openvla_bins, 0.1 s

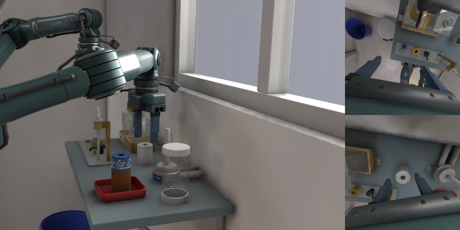R -73 57 1061, -3 98 18, 66 16 -74, 62. L -259 -91 1226, -2 98 19, 35 18 -92, 110. Base. Camera 338, 2 -98 -19

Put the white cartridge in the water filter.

128 139 129 128 128 128 145 128 128 128 128 128 128 255 128 128 128
